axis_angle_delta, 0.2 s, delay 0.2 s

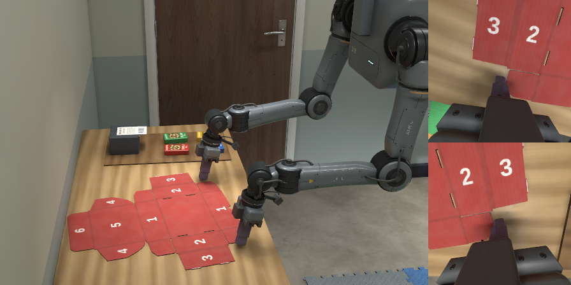R 550 -174 20, 22 4 -98, 15 -99 0, 0. L 489 229 21, 22 3 -97, 15 -99 0, 0. Base. Camera 752 1520 948, -13 -90 -42, -99 14 1

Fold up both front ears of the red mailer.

right position: 0.0 -0.1 -0.9; rotation: 0.05 -1.00 -0.02 0.5
left position: 0.0 0.0 -0.9; rotation: 0.03 -0.88 0.48 0.1; gripper: 0.0
base: 0.0 0.0 0.0
